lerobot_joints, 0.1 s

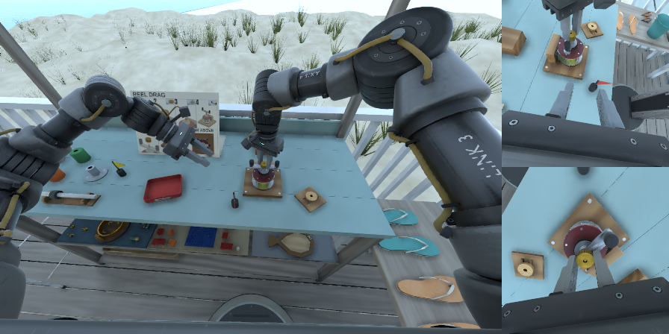R joints 114 -3 -128 77 -56 32 28, 582 -43 134, 0 0 -100, 58 81 0, 26. L joints 80 43 -61 101 -75 22 -119, 529 149 206, -3 -71 -70, -100 4 0, 39. Torso joints 719. Base. Camera 131 1 576, 70 1 -72, 2 -100 0
{"right_j1.pos": 114.4, "right_j2.pos": -3.4, "right_j3.pos": -128.1, "right_j4.pos": 77.2, "right_j5.pos": -56.1, "right_j6.pos": 32.1, "right_j7.pos": 27.6, "right_grip.pos": 24, "left_j1.pos": 79.6, "left_j2.pos": 42.9, "left_j3.pos": -60.9, "left_j4.pos": 100.8, "left_j5.pos": -74.5, "left_j6.pos": 21.8, "left_j7.pos": -119.2, "left_grip.pos": 36, "t1.pos": 718.7, "forward.pos": 0.0, "left.pos": 0.0, "turn_left.pos": 0.0}

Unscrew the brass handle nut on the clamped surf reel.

{"right_j1.pos": 115.0, "right_j2.pos": -3.6, "right_j3.pos": -129.0, "right_j4.pos": 77.6, "right_j5.pos": -55.0, "right_j6.pos": 32.6, "right_j7.pos": -1.8, "right_grip.pos": 12, "left_j1.pos": 79.7, "left_j2.pos": 42.8, "left_j3.pos": -60.9, "left_j4.pos": 100.8, "left_j5.pos": -74.6, "left_j6.pos": 21.8, "left_j7.pos": -119.1, "left_grip.pos": 36, "t1.pos": 718.1, "forward.pos": 0.0, "left.pos": 0.0, "turn_left.pos": 0.0}
